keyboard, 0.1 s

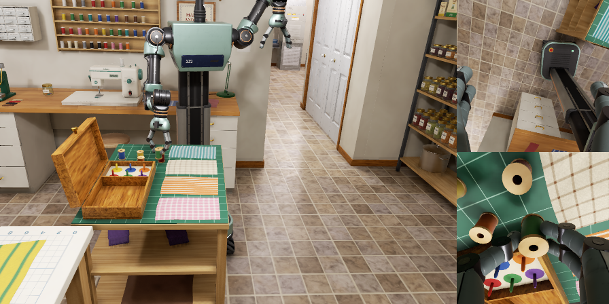R -290 638 1480, -6 97 -22, 97 0 -25, 21, tips 0 -20 146, 12 16 146, -12 19 147. L 244 211 1856, 0 100 0, -95 0 -30, 126, tips 0 75 145, 12 -74 147, -12 -74 147. Base. Camera 1582, 1 40 92, 100 -3 0

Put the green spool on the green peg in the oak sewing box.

R> a5 r8 s8 x15
